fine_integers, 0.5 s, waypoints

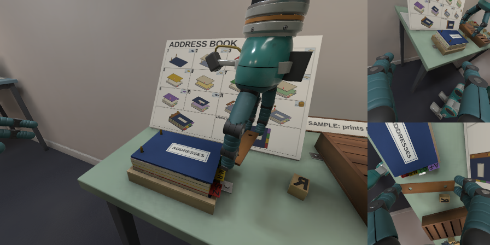R 405 -67 99, 2 1 -100, 84 -54 1, 101, tips 0 -62 145, 12 56 147, -12 57 146. L 362 314 106, 52 -73 -44, -71 -66 26, 126, tips 0 75 145, 12 -74 147, -12 -74 147. Base. Head 6 27. Camera 197 10 231, 89 10 -45, 11 -99 0
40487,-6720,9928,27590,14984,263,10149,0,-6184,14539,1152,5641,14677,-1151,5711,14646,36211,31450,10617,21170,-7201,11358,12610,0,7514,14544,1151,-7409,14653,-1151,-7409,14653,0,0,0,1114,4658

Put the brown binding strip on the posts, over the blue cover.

42356,3552,10928,26413,16943,196,8580,0,-5725,14631,1152,5318,14740,-1152,5354,14675,36243,31471,10559,21163,-7203,11366,12610,0,7516,14544,1152,-7410,14652,-1152,-7410,14652,-17,-7,-1,1187,4650
